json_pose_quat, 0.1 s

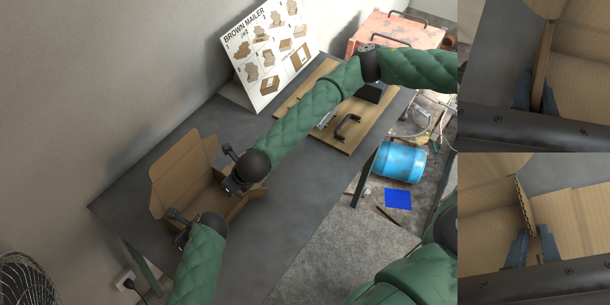R 663 270 21, 47 6 -88, 13 -99 0, 20. L 628 477 20, 57 12 -82, 16 -99 -4, 11. Camera 126 672 1041, 49 -38 -79, -67 -74 -6
{"right": {"position": [0.663, 0.270, 0.021], "rotation": [0.016, -0.967, -0.063, -0.246], "gripper": 0.020}, "left": {"position": [0.628, 0.477, 0.020], "rotation": [0.043, -0.950, -0.069, -0.301], "gripper": 0.011}}

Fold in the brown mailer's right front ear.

{"right": {"position": [0.645, 0.260, 0.046], "rotation": [0.039, -0.971, -0.066, -0.226], "gripper": 0.017}, "left": {"position": [0.632, 0.479, 0.004], "rotation": [0.057, -0.942, -0.074, -0.322], "gripper": 0.010}}
